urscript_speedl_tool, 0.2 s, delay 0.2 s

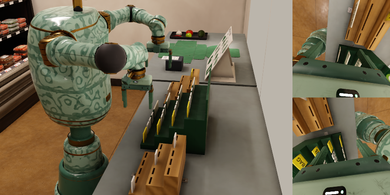R -41 573 1264, 1 100 1, -98 1 20, 92. L 54 556 1719, 1 100 1, 98 0 -22, 110. Base. Camera 778, -1 39 92, 100 1 0

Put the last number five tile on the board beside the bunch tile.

speedl(in_tool([0.000, 0.000, 0.003, 0.00, 0.00, 0.00]), a=5) # right
rq_move(1) # right
speedl(in_tool([0.000, 0.000, 0.000, 0.00, 0.00, 0.00]), a=5) # left
rq_move(0) # left
set_base([0.000, 0.000, 0.00])
